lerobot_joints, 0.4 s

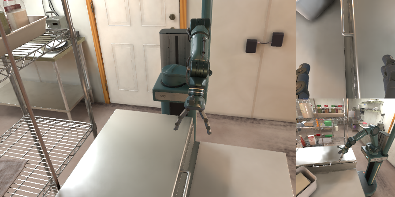R joints -75 71 12 110 -10 23 105, 519 156 1139, 57 -3 -82, -4 -100 0, 106, tips 0 -64 122, 10 62 123, -10 63 123. Torso joints 777. Camera 1320 241 1776, -81 -25 -52, -25 96 -7
{"j1.pos": -75.0, "j2.pos": 70.6, "j3.pos": 12.4, "j4.pos": 109.9, "j5.pos": -9.9, "j6.pos": 23.2, "j7.pos": 104.6, "grip.pos": 100, "thumb_x.pos": 0.0, "thumb_y.pos": -63.5, "thumb_z.pos": 122.4, "index_x.pos": 9.7, "index_y.pos": 62.5, "index_z.pos": 123.2, "middle_x.pos": -9.7, "middle_y.pos": 62.7, "middle_z.pos": 123.3, "t1.pos": 777.2}

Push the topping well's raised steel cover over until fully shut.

{"done": true}
